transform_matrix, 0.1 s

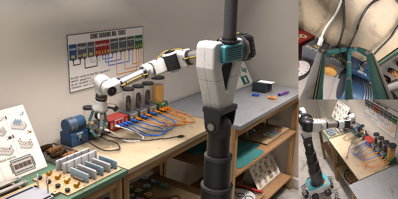R 659 120 884, 19 2 -98, -8 100 0, 0, tips 0 -11 199, 5 1 200, -1 4 199. Base. Camera -891 1451 1634, 64 -72 -26, -75 -66 0
matrix: -0.978 -0.077 0.193 0.659 -0.076 0.997 0.015 0.120 -0.194 0.000 -0.981 0.884; gripper: 0.000; thumb: 0.000 -0.011 0.199; index: 0.005 0.001 0.200; middle: -0.001 0.004 0.199
base: 0.000 0.000 0.000

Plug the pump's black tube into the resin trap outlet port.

matrix: -0.976 -0.081 0.201 0.659 -0.079 0.997 0.017 0.121 -0.202 0.001 -0.979 0.884; gripper: 0.054; thumb: 0.000 0.020 0.185; index: -0.035 -0.020 0.176; middle: 0.034 -0.020 0.177
